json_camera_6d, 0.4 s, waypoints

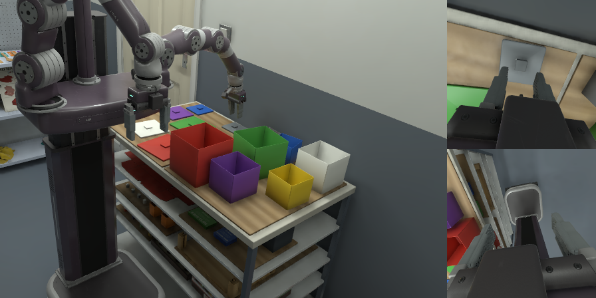R -204 -50 1096, -9 88 46, -74 25 -62, 94. L 59 -171 1963, 2 83 55, 69 39 -61, 43. Base. Camera 1619, 9 -88 -46
{"right": {"position": [-0.204, -0.050, 1.096], "rotation": [0.662, 0.402, -0.633, -0.743, 0.245, -0.622], "gripper": 0.094}, "left": {"position": [0.059, -0.171, 1.963], "rotation": [0.728, -0.392, 0.562, 0.685, 0.391, -0.614], "gripper": 0.043}, "base": [0.000, 0.000, 0.000]}

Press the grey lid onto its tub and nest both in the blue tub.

{"right": {"position": [-0.204, -0.050, 1.095], "rotation": [0.662, 0.402, -0.633, -0.744, 0.246, -0.622], "gripper": 0.094}, "left": {"position": [0.055, -0.119, 1.991], "rotation": [0.729, -0.397, 0.558, 0.684, 0.397, -0.612], "gripper": 0.043}, "base": [0.000, 0.000, 0.000]}
